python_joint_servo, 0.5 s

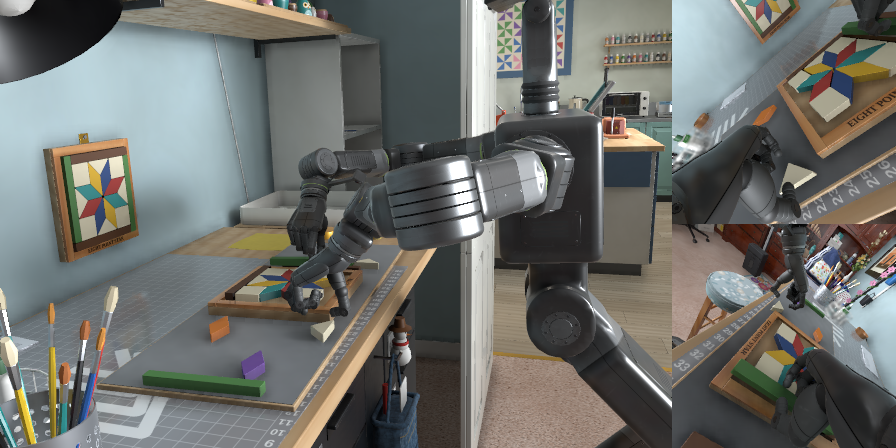R joints 82 31 -80 91 102 -64 -35, 467 -23 934, -3 0 -100, 0 100 0, 6, tips 18 31 107, 18 61 108, 7 44 63, -10 43 56, -22 41 51. L joints 106 73 -116 140 45 -67 78, 376 251 914, 0 0 -100, -100 1 0, 24, tips 17 -20 107, 17 -74 108, 6 -43 74, -10 -40 66, -22 -39 60. Torso joints 279. Base. Camera 56 1191 1302, 28 -93 -22, -96 -28 -4
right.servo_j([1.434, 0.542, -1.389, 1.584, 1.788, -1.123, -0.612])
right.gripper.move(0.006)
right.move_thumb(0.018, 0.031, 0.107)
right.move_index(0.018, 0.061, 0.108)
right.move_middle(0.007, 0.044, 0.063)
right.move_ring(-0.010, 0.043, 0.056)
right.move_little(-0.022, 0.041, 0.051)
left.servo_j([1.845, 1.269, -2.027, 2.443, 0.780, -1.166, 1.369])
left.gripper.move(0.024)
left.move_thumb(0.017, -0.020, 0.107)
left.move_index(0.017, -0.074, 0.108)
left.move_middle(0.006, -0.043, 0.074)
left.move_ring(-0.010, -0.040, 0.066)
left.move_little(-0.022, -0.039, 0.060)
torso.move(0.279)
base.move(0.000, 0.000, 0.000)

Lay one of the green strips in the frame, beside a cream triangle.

right.servo_j([1.428, 0.543, -1.389, 1.581, 1.786, -1.119, -0.618])
right.gripper.move(0.000)
right.move_thumb(0.018, 0.041, 0.102)
right.move_index(0.020, 0.051, 0.103)
right.move_ring(-0.011, 0.043, 0.056)
left.move_thumb(0.016, -0.020, 0.106)
left.move_little(-0.021, -0.039, 0.059)
